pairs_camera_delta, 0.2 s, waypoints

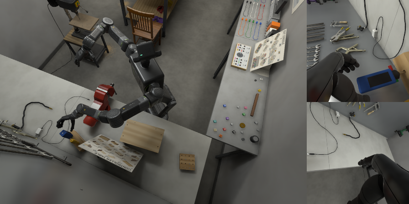R -567 -327 1296, -7 26 96, -90 40 -17, 96, tips 15 -12 123, 21 105 124, 4 106 125, -13 107 121, -28 104 102. L -661 198 1185, -30 94 18, 94 32 -9, 72, tips 15 -4 124, 21 -91 125, 4 -90 125, -13 -91 122, -27 -92 108. Base. Camera 1380, -1 -41 -91

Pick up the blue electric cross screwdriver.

R: position x=+0 y=+0 z=+0 grip=-1 thumb thumb_x=+0 thumb_y=+0 thumb_z=+0 index index_x=+0 index_y=+0 index_z=+0 middle middle_x=+0 middle_y=+0 middle_z=+0 ring ring_x=+0 ring_y=+0 ring_z=+0 little little_x=+0 little_y=+1 little_z=+0 | L: position x=+0 y=+0 z=+0 grip=-1 thumb thumb_x=+0 thumb_y=+0 thumb_z=+0 index index_x=+0 index_y=+0 index_z=+0 middle middle_x=+0 middle_y=+0 middle_z=+0 ring ring_x=+0 ring_y=+0 ring_z=+0 | base forward=+0 left=+0 turn_left=+0.0
